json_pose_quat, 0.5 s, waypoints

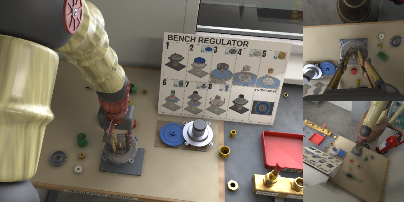R 443 -56 107, 1 0 -100, 7 100 0, 30. Camera -37 -179 950, 61 4 -79, 7 -100 1
{"arm": {"position": [0.443, -0.056, 0.107], "rotation": [0.003, 0.033, 0.999, 0.000], "gripper": 0.030}}

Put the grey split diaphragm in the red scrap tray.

{"arm": {"position": [0.443, -0.056, 0.106], "rotation": [0.001, 0.028, 1.000, 0.001], "gripper": 0.009}}
